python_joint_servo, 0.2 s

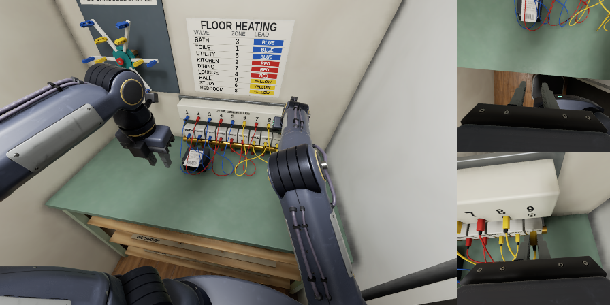R joints -39 64 -64 56 40 46 -10, 739 -111 226, 60 0 -80, 0 -100 0, 14. L joints -36 -10 -18 98 -25 90 17, 345 259 363, 15 0 -99, 0 -100 0, 32. Torso joints 510. Base. Camera 55 16 708, 72 13 -69, 18 -98 0
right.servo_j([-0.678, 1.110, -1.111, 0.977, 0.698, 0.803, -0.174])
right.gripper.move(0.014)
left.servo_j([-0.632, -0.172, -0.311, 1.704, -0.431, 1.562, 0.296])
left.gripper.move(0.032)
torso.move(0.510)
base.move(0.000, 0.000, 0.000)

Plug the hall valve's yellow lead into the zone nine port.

right.servo_j([-0.635, 1.140, -1.103, 0.896, 0.697, 0.823, -0.149])
right.gripper.move(0.000)
left.servo_j([-0.632, -0.173, -0.311, 1.704, -0.431, 1.563, 0.297])
